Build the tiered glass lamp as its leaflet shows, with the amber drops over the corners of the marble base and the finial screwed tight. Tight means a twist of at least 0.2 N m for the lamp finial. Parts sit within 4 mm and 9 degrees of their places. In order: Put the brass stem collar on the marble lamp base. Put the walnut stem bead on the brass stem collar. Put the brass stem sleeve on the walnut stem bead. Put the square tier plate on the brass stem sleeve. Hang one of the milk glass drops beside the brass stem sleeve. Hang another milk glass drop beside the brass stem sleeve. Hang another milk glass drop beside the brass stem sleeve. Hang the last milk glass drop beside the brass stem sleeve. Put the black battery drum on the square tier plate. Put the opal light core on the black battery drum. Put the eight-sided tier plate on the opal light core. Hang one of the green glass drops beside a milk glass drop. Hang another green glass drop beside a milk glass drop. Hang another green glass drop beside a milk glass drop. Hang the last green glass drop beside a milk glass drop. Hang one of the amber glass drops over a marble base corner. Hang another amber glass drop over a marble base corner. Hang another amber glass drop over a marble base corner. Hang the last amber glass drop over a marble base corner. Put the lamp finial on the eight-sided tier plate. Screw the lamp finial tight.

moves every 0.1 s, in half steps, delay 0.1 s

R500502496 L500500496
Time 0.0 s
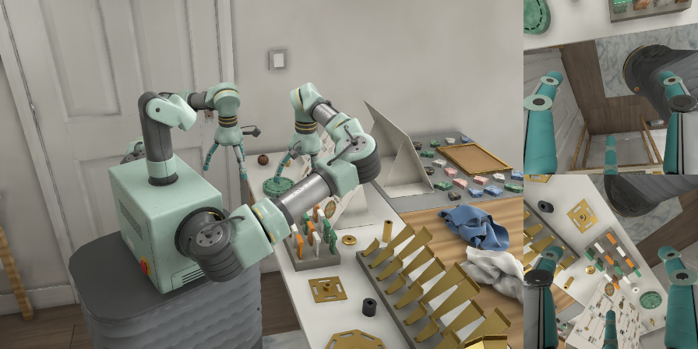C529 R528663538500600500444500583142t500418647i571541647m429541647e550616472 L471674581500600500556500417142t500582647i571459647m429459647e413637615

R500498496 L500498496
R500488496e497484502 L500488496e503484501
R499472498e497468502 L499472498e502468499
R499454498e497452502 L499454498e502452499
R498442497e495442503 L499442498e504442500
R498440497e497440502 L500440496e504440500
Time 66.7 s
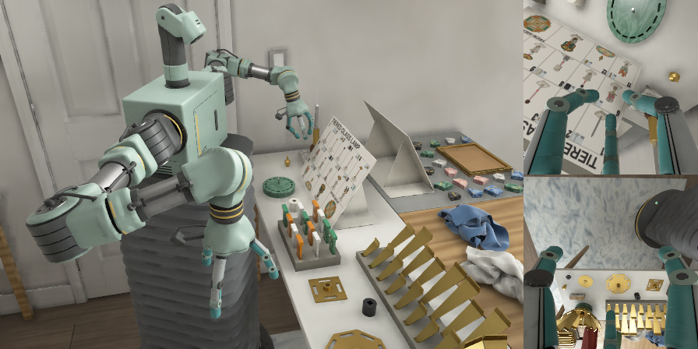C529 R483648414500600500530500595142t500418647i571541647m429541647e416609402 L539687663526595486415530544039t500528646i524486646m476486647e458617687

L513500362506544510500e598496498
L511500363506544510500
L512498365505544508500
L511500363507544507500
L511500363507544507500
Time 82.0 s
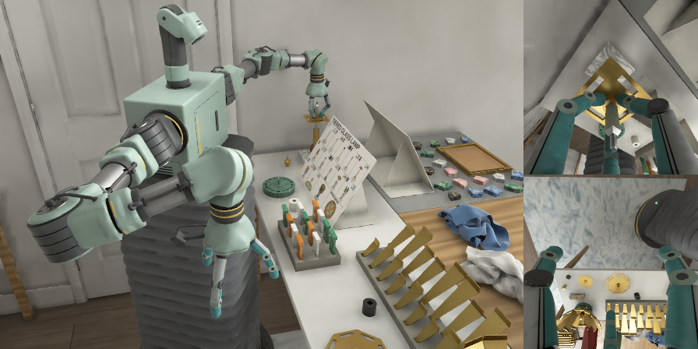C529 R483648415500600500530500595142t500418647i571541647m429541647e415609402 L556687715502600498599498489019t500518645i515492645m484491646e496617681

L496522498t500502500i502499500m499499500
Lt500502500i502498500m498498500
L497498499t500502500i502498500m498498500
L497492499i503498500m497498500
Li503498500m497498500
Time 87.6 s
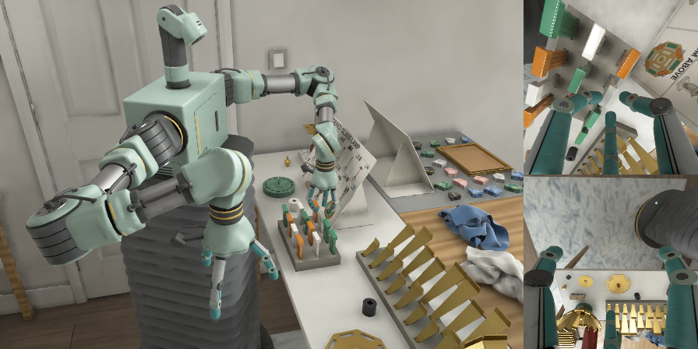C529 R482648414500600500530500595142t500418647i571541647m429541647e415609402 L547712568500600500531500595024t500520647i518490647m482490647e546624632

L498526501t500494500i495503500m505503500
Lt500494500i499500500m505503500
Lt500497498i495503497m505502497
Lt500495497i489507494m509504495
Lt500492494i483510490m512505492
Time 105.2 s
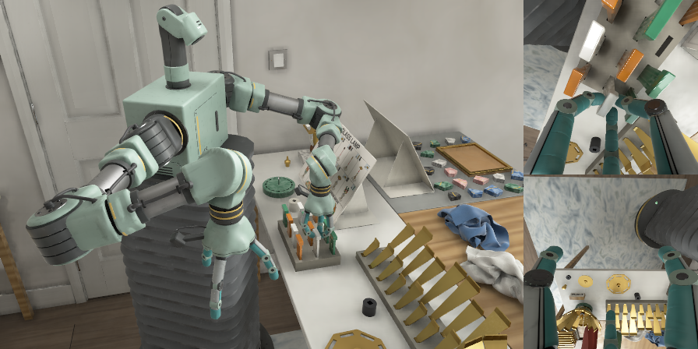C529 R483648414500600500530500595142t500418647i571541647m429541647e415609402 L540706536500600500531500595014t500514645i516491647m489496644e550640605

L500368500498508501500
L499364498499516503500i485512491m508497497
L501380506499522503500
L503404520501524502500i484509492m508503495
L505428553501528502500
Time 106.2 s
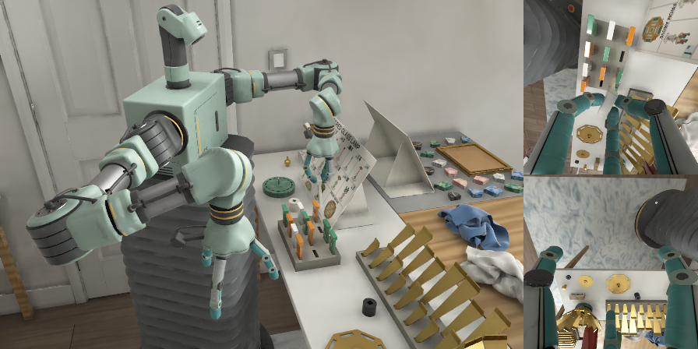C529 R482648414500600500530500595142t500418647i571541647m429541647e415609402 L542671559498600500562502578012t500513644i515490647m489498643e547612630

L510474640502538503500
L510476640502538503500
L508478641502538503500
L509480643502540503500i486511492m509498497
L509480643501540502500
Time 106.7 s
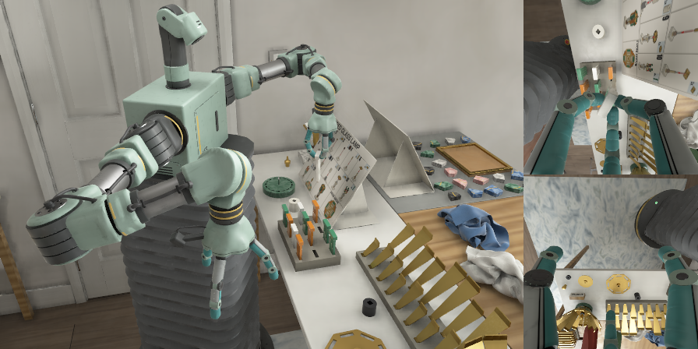C529 R482648414500600500530500595142t500418647i571541647m429541647e415609402 L545666589496600502582503558012t500513644i516490647m489498643e530607657

L507484644501540502500
L506486642503538501500
L508488641504538502500
L508490641504538502500
L508492641504540502500
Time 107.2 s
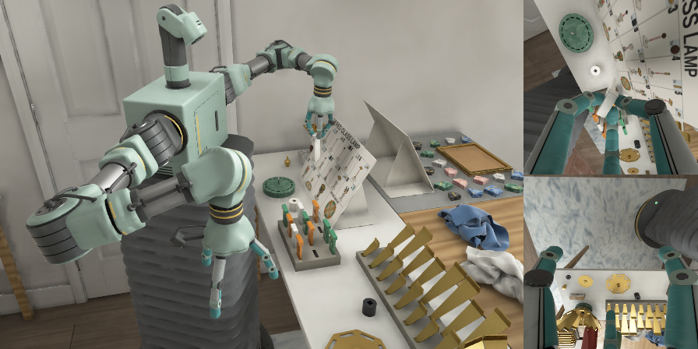C529 R482648414500600500530500595142t500418647i571541647m429541647e415609402 L547662623495600504595504530012t500513644i516491647m490497643e509609674

L508496641503540501500
L509498643503540501500
L507500644504538502500i486511491m509497497
L507500644506538501500
L506500642506540501500
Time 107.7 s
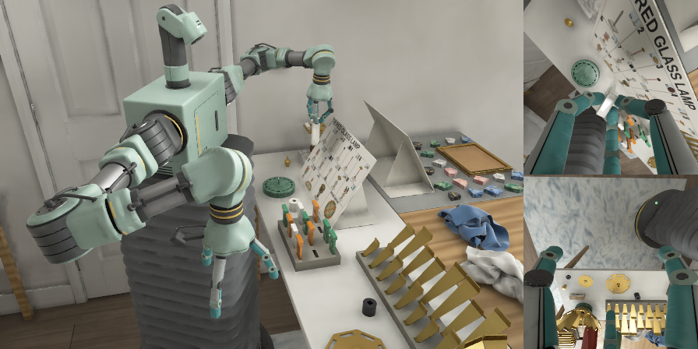C529 R482648414500600500530500595142t500418647i571541647m429541647e415609402 L549662653495600507600505502012t500513644i517491647m491496643e492615682

L508500641504538500500e460516511
L507494639504530500500i484509492m507502497e471514506
L507490635504520500500
L505482617
L503480592
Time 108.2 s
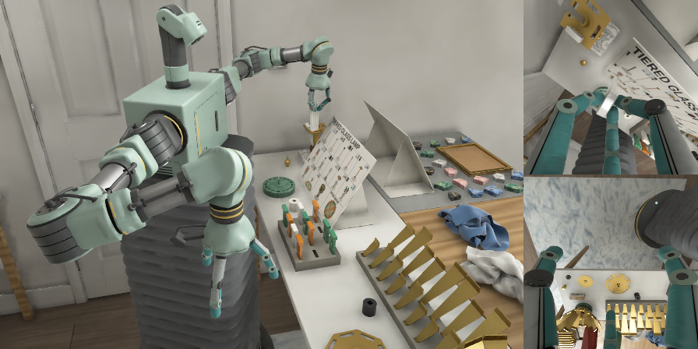C529 R483648414500600500530500595142t500418647i571541647m429541647e416609402 L551660680496600509599505486012t500513644i516491647m490498643e485618684

L502484556502502499500
hold
L499498506
hold
hold
Lm508499497
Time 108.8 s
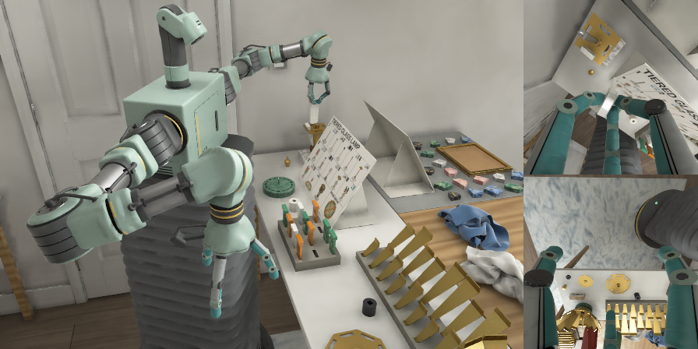C529 R483648414500600500530500595142t500418647i571541647m429541647e416609402 L551658687496599510599505485012t500513644i516491647m490498643e485617684

hold
L496500498
hold
L498500497
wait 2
L497502499i485511492 B498503497
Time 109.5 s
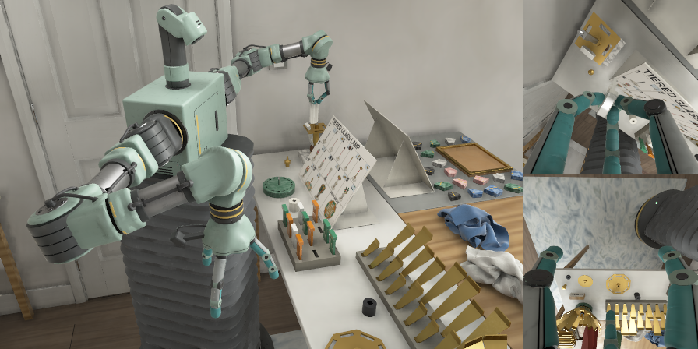C529 R483648414500600500530500595142t500418647i571541647m429541647e416609402 L551658686496599510599505485012t500513644i516491647m490498643e485617684

B491513487
B482526474
Lm509498496 B474538462
B469545456
B468546456
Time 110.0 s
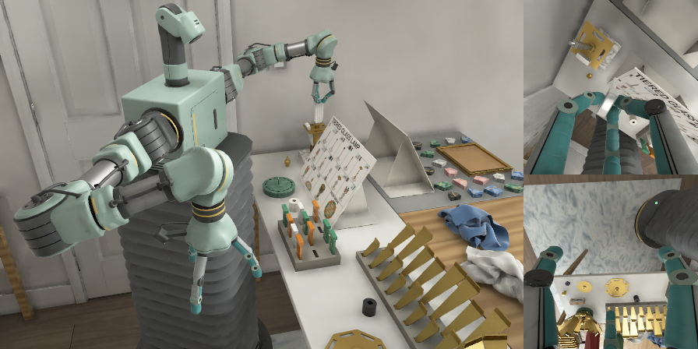C529 R468649423500600501538499593142t500418647i571541647m429541647e397609421 L558657689497599510597505477012t500513644i517491647m490498643e492617695

B472541461
B479530471
B489516483
hold
hold
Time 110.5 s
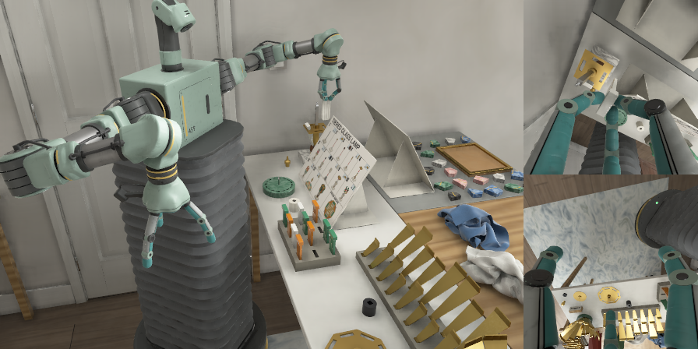C529 R449647443500600499547501588142t500418647i571541647m429541647e383609440 L566659698499600509594504467012t500513644i517491647m491497643e504616704

hold
hold
hold
hold
hold
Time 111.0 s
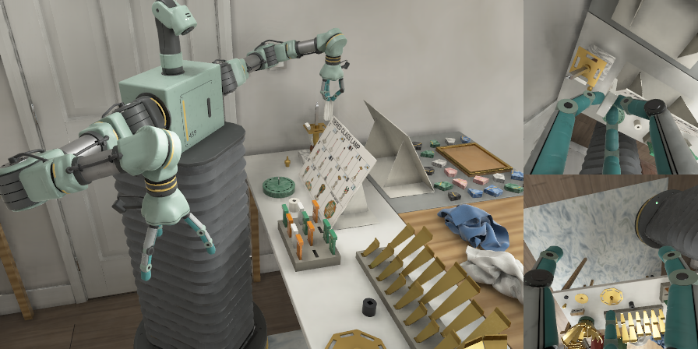C529 R449647440501600499547500588142t500418647i571541647m429541647e382609439 L566658695498600510594505467012t500513644i517491647m491497643e502617704

hold
hold
hold
Li484510491m508498497
hold
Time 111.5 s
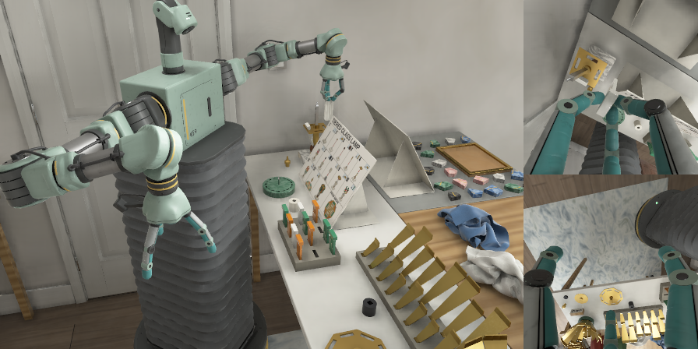C529 R450648439500600500547500588142t500418647i571541647m429541647e382609439 L567658694498599510594505467012t500513644i517491647m491497643e503616704

R500502500 L504500507
L514492522
L524484546
L533482579
L531486606
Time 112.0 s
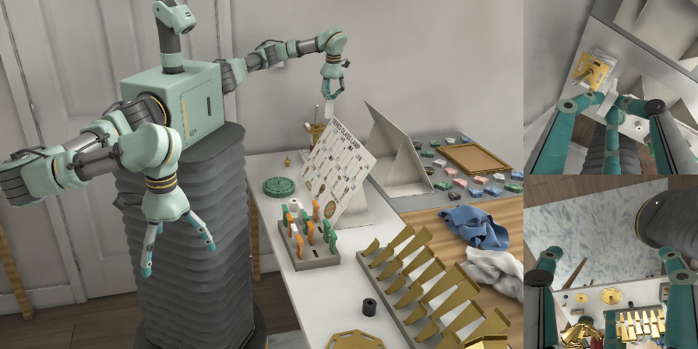C529 R449648440500600500547500588142t500418647i571541647m429541647e382609439 L569656700498600510594505467012t500513644i517491647m491497643e505615703

L514490621
L488496621
L461504612
Re501496502 L445516593e454496521
L439534564e440496525
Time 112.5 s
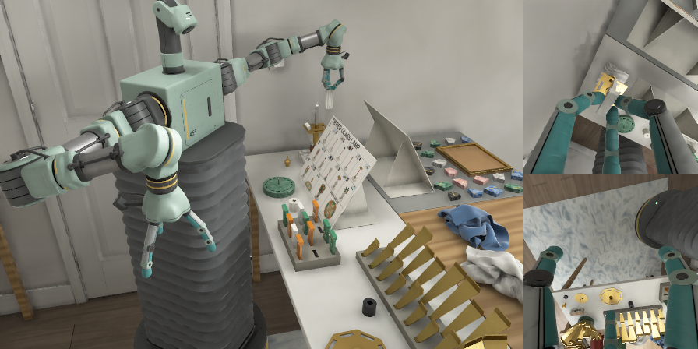C529 R449648440500600500547500588142t500418647i571541647m429541647e382609439 L569655725498600509594505467012t500513644i517491647m491497643e502614704

L442550532
L447568495
L454576465
L466572446
L477556444
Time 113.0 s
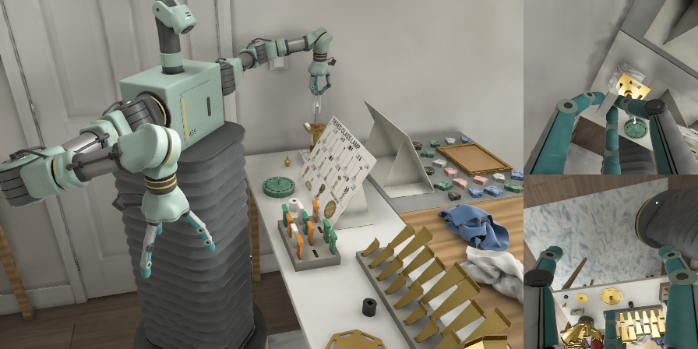C529 R449648440500600500547500588142t500418647i571541647m429541647e382609439 L556669728498599510594505467012t500513644i517491647m491497643e489617709

L489532460
L493514478
R502504496 L499504491
hold
hold
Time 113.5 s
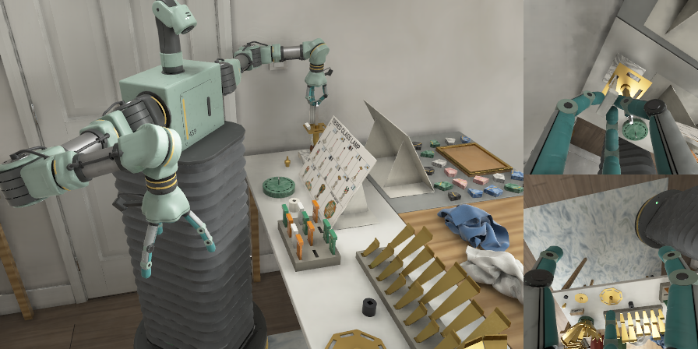C529 R449648440500600500547500588142t500418647i571541647m429541647e382609439 L554673723498599510594505467012t500513644i517491647m491497643e486618710

hold
hold
L503498493
hold
L503498493
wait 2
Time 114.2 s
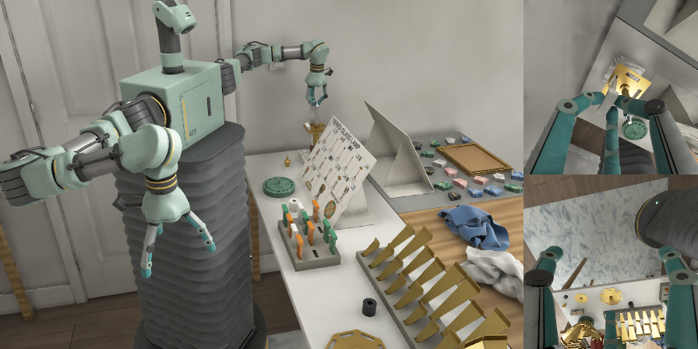C529 R449648440500600500547500588142t500418647i571541647m429541647e382609439 L555673723498599510594505467012t500513644i517491647m491497643e487618710

L501500494503500501500
L502502492506504501500m507497498
L503504489508504502500
L502508492508504502500
L501512494
L500514496
